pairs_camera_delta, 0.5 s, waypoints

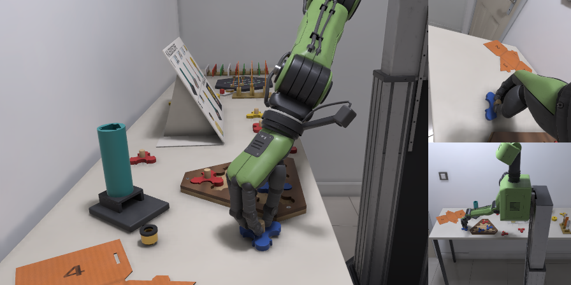R 71 121 573, 8 93 37, -83 27 -49, 5, tips 16 37 124, 24 59 126, 6 56 125, -10 40 62. Base. Camera 344, -4 -94 -35

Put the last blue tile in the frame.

position x=-2 y=-40 z=-15 rotation rx=+0.2 ry=+2.0 rz=+1.7 grip=-5 thumb thumb_x=+0 thumb_y=+6 thumb_z=-2 index index_x=-1 index_y=-5 index_z=-1 middle middle_x=+0 middle_y=-3 middle_z=-1 ring ring_x=+0 ring_y=+1 ring_z=-4 | base forward=+0 left=+0 turn_left=+0.0
